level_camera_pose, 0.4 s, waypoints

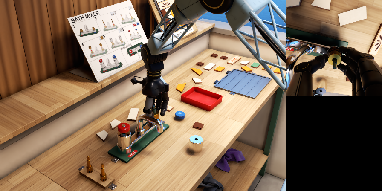R 35 734 1151, 0 100 0, 45 0 90, 35, tips 0 -29 176, 30 22 177, 0 30 179, -30 22 177. Camera 820, -1 49 87, 100 2 0
R509684538500600500545500590035t500500500i500500500m500500500r500500500

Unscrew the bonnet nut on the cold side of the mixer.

R509683538500600500464500593020t500510497i500499500m500491498r500499500
